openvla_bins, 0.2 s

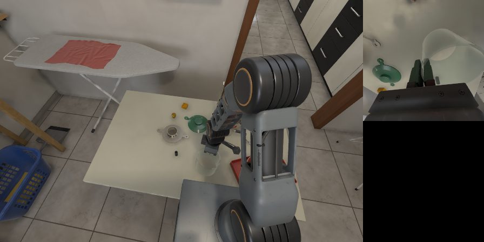R 134 132 778, 0 56 83, -30 79 -54, 6. Base. Camera 812, 0 -56 -83

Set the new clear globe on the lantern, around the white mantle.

130 111 111 128 128 128 9 128 128 128
